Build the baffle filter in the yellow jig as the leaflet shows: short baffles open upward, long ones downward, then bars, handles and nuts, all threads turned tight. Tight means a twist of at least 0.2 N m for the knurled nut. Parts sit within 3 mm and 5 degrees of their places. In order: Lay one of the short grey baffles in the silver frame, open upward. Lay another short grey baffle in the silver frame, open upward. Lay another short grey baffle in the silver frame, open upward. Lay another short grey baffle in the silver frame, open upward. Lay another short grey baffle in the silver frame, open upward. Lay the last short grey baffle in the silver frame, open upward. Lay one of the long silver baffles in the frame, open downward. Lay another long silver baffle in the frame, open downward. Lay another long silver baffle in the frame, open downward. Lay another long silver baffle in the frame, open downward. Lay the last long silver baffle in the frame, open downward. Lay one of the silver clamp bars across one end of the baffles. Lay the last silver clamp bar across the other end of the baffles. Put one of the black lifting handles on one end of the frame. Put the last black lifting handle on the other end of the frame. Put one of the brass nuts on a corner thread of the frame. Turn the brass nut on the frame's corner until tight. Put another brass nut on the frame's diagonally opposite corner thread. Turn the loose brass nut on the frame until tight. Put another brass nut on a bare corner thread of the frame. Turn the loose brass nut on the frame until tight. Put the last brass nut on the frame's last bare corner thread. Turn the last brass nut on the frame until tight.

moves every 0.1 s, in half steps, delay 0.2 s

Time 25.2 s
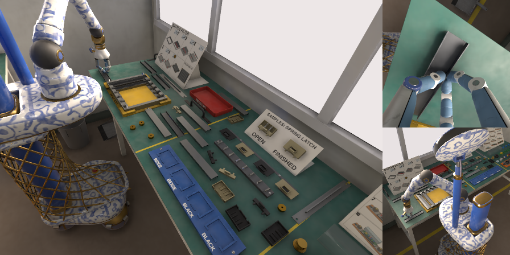C541 R365668571500600500585500553002t500489647i508505647m493505648e359541521

Rt500519489i477486483m521486483
R500492500i478487483m521487483
R500478500
R500464500
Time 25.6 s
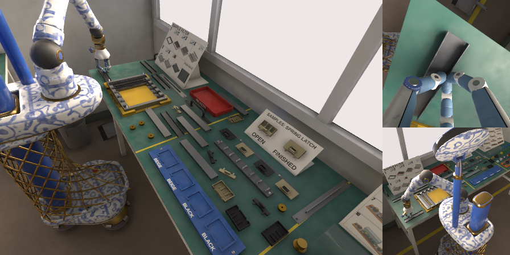C541 R365668571500600500585500553000t500492646i506504646m495504646e359541521

R500456500
R500452500
R500448500
R514456488500510500500
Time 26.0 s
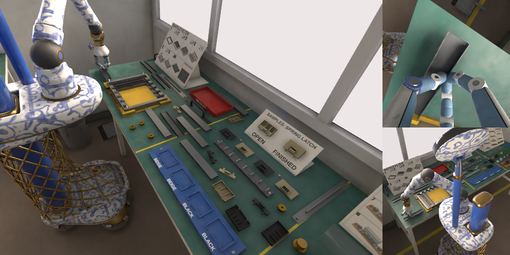C541 R365662571500600500585500553000t500492646i505504646m495504646e359538518

R541472467500528500500
R567488447498546502500
R584496432498558502500
R595498424500562500500
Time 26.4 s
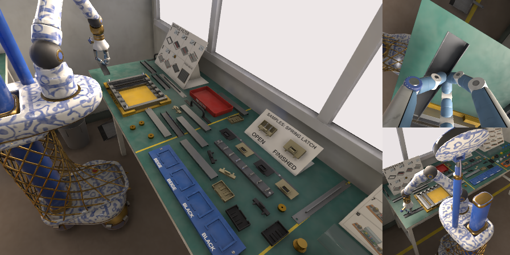C541 R369653568500600501589499546000t500492646i505504646m495504646e360532512

R599498422500564498500
R599500420498566500500
R597500420498568500500
R599500420498566500500
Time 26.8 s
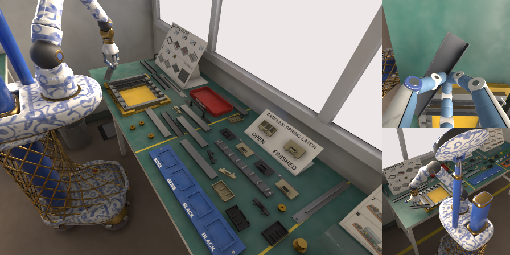C541 R390653551500600501600500497000t500492646i505504646m495504646e368526504

R599500420500566500500
R597502420500566500500
R597500420498566498500
R589506425498560498500
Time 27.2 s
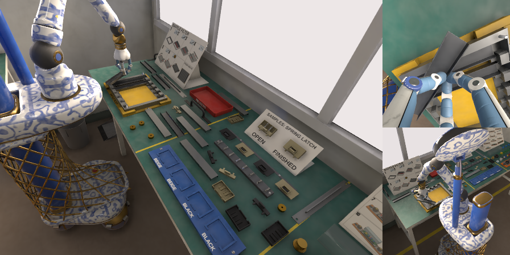C541 R410653534499600501587501450000t500492646i505504646m495504646e377525500

R581516435498554500500
R561526452500540500500
R534532472500522498500
R513526490500508498500
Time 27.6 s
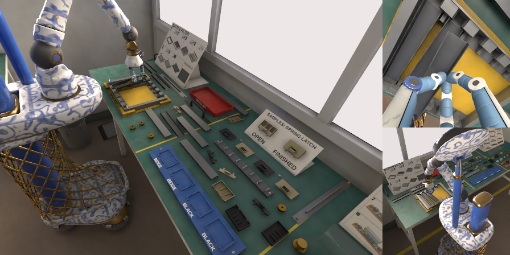C541 R427655521499600500562501421000t500492646i505504646m495504646e383527499

R502512498
hold
hold
hold
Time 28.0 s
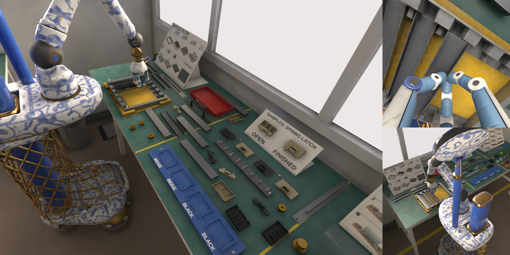C541 R431660517500600500553500415000t500492646i505504646m495504646e388530500

R500500502501500504500
R499502504501500508500
R498508502
R500512500
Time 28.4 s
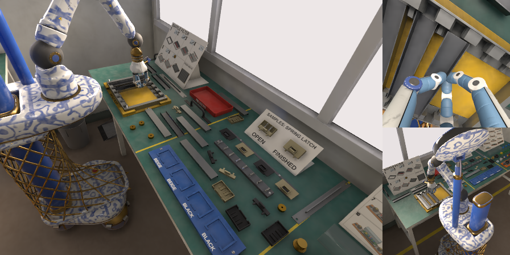C541 R431660517498600500553501415000t500492646i505504646m495504646e389530500

R500514500
R500516500
R500516500
R500514500
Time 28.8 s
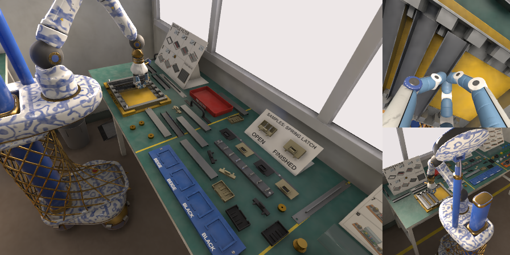C541 R431662518497600501553502415000t500492646i505504646m495504646e391532501

R500510500
R500510500
R500512500
R500514500t500517490
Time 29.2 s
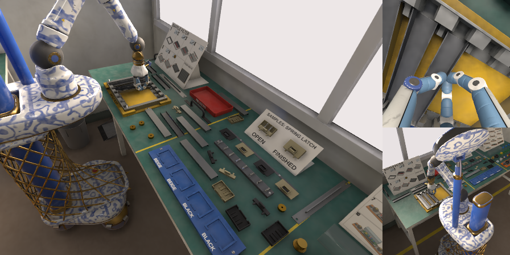C541 R431664518497600501553503415000t500492645i505504646m495504646e392533502

hold
hold
R500500498
R500486498
R500472500
